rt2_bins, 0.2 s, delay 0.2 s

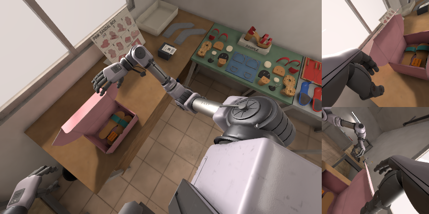R 567 -147 1166, 30 54 -79, 5 82 58, 95, tips 15 -9 124, 25 99 125, 5 103 125, -16 103 122, -39 100 104. L 518 296 1097, 11 -13 -98, -78 60 -17, 36, tips 15 -21 124, 23 -73 125, 5 -73 125, -13 -73 122, -34 -73 110. Base. Camera 191 -46 1676, 20 -30 -93, -83 -56 0

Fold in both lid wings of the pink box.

0 139 112 133 159 175 107 86 128 134 128 127 123 128 128 123 128 128 123 128 129 125 130 144 125 123 87 144 146 159 128 128 128 128 128 128 128 128 128 128 128 128 128 128 128 128 128 128
